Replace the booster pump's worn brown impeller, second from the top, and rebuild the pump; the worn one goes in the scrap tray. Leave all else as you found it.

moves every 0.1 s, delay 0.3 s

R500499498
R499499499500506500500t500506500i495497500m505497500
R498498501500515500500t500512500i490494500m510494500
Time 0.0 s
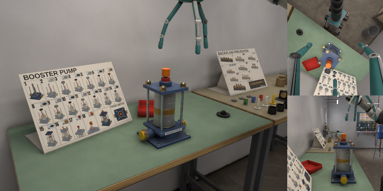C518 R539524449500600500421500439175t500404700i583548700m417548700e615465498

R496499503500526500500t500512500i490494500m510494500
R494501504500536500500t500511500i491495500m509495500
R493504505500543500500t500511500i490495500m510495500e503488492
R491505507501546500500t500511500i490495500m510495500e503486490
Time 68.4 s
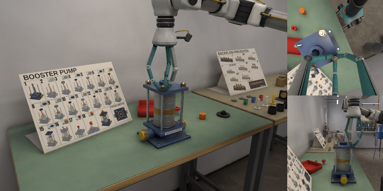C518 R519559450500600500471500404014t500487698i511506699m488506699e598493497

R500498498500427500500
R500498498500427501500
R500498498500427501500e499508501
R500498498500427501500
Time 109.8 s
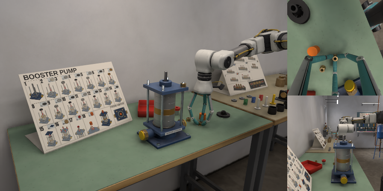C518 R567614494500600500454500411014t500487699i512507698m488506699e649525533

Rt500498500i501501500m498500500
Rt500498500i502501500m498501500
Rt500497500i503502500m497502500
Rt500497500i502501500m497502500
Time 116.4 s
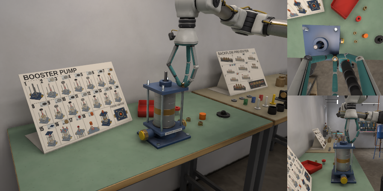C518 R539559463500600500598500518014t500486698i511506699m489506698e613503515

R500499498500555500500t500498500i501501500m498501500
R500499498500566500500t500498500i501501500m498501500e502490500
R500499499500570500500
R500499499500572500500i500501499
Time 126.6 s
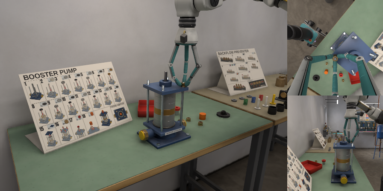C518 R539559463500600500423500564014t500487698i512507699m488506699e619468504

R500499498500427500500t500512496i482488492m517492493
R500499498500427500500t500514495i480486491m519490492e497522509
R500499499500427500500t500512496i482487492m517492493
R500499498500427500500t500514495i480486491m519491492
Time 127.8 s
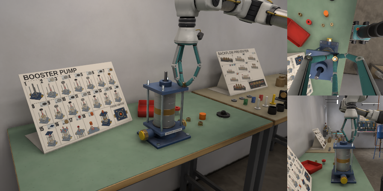C518 R539559463500600500528500404014t500487698i511507699m488506698e616490513

R500499498500427501500e498514502
R500499499500427501500
R500499499500427500500
R500499498500433500500t500508497i489492495m511495496
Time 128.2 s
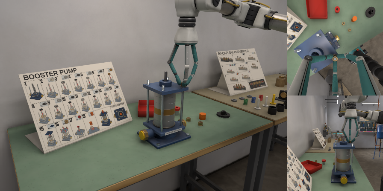C518 R539559463500600500591500458014t500486698i512506699m488506698e614496514

R500499499500464500500t500503499i496497499m504499499
R500499498500500500500t500499500i501500500m499500500e501500501
R500499498501535500500t500499500i501501500m499501500e502491500
R500499498501556500500t500498500i501501500m498501500
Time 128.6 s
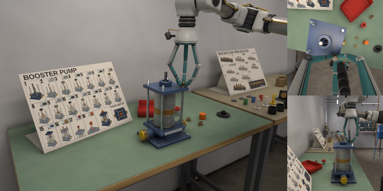C518 R539559463500600500593500536014t500486698i512507699m488506698e614501515

R500499499501567500500t500498500i501502500m498501500
R500499499500570500500t500498500i501501500m498501500e504487500
R500499499500571500500i501501500
R500499499500571500500
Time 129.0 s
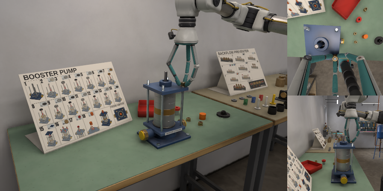C518 R539558463500600500600500500020t500484699i514507699m486508699e614499514

R500499498500572500500t500499500i502501500m499501500e503485498
R500499498500572500500t500499501
R500499498500572500500t500499501m499501501
R500499499500571500500t500499501e504483497
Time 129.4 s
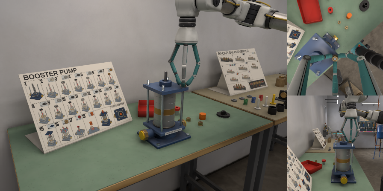C518 R539558463500600500568500426023t500482699i515509699m485509699e615495514

R500499499500571500500t500499500
R500499499500571500500
R500499498500571500500e504481495
R499499498500571500500
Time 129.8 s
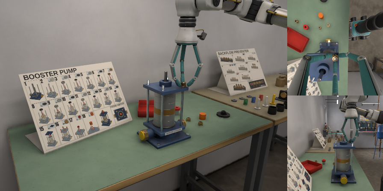C518 R539559463500600500491500400026t500481700i517510699m483510700e616489513

R500499498500572500500
R500499498500572500500e504480493
R500499499500572500500
R500499499500571500500m499500500e504477490
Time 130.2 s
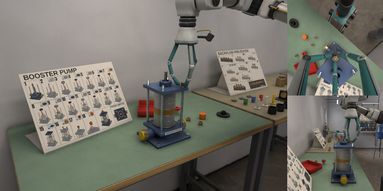C518 R539558463500600500421500439026t500480699i517510699m483510700e617482511

R499499498500571500500
R500499499500571500500e503476487
R500499499500571500500
R500499499500571500500e504475485
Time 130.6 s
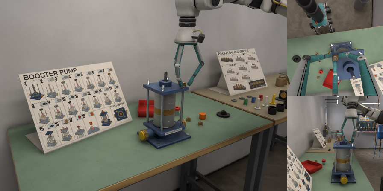C518 R540558463500600500402500518026t500480699i517510699m483510700e618475509

R500499498500572500500
R500499498500569500500t500503500i498499500m503499500
R500499498500557500500t500505500i496498500m505497500e502480484
R500499499500542500500t500505500
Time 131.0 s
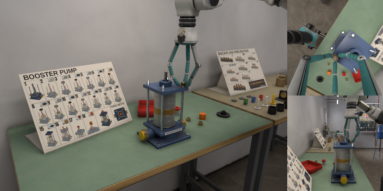C518 R539558463500600500447500585027t500480699i517510699m482510700e619467504

R500499499500524500500t500505500i496498500m504498500
Rt500505499i494496498m506497498
Rt500509497i488493495m512494495
Rt500510496i485492494m514492494
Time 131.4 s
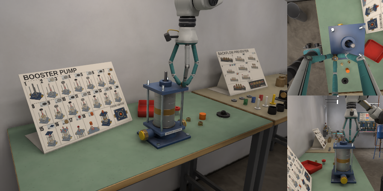C518 R540558463500600500508500600018t500485700i514508700m487507700e620460498

Rt500510496
Rt500511496i485492494m514492494
R500499499501492500500
R500499499500477500500
R500499499500459500500e498516513
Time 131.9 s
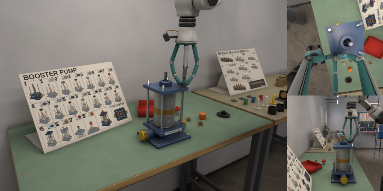C518 R540558463500600500513500599014t500487699i512507699m489506699e620459497

R500499499500445500500
R500499499500436500500
R500499498500433500500t500512496i484491494m515492494e497526518
R500499499500431500500t500511496i485491494m514492494
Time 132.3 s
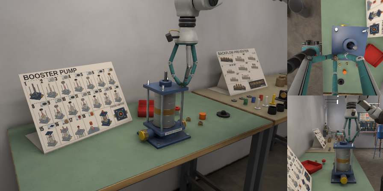C518 R539559463500600500484500599014t500487699i512507699m489506699e620461500

R500498498500431500500e497524514
R500498498500431500500
R500499498500431500500e498523512
R500499498500431500500
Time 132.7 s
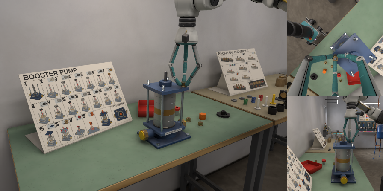C518 R539558463500600500419500559014t500487699i512507699m489506699e619469505

R500499498500430500500e497521509
R500498498500430500500i486490494m516493494
R500498498500431500500
R500499498500431500500e496520506
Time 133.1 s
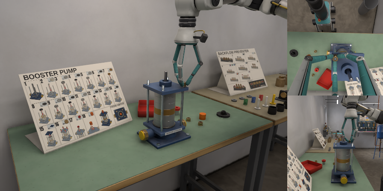C518 R540558463500600500402500482014t500487698i511508699m488506699e618477510

R500499498500431500500t500512496i484488493m518492493
R500498498500430500500t500514495i482487492m520491492
R500498498500430500500t500512496i484488493m518492493e497517504
R500499498500431500500t500514495i483487492m520491492
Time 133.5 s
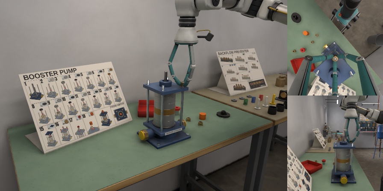C518 R539558463500600500445500417014t500487699i512508699m488506699e617484512

R501498498501431500500t500512496i485489493m518492493
R501498498501431500500t500510496i487490494m516493494e497515502
R501497498500431500500t500512496i485489493m518492493
R501496498500431500500t500514495i482488492m520491492
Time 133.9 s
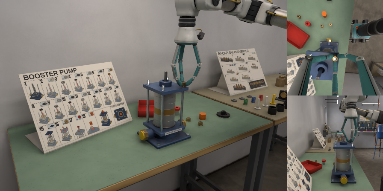C518 R539558463500600500522500402014t500487699i512507699m488506699e616490514

R500496499500431500500t500516494i480487491m522490491e498513502
R500496499500443500500e498510501
R500498499500464500500e500504501
Rm521489491
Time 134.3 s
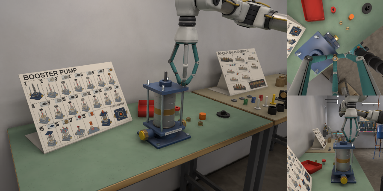C518 R539558463500600500586500448014t500487698i512506699m489506699e614495514

Rt500510497i485491494m514492495
hold
hold
R500492499i485492494
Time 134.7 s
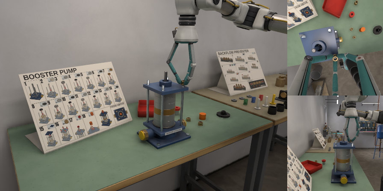C518 R539557463500600500599500487014t500487698i512506699m489507699e614497514

R500485499
R502479500500501500500
R506479502500503500500
R512487507500504500500
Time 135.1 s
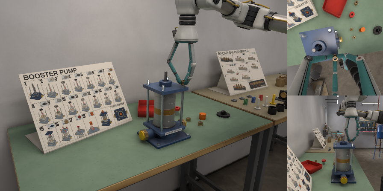C518 R539556463500600500599500487014t500487699i512507699m488506699e614497514

R519497512500506500500
R525509517501506500500
R531519521500506500500
R535528524500506500500
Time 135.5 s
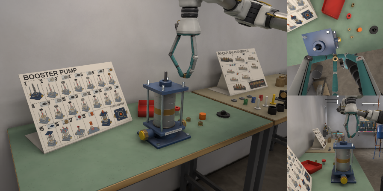C518 R542551464500600500599500484014t500487698i512507699m489506699e616494515

R539535526500507499500
R540540527500507499500e543523525
R540543527500507499500
R539546526500506500500
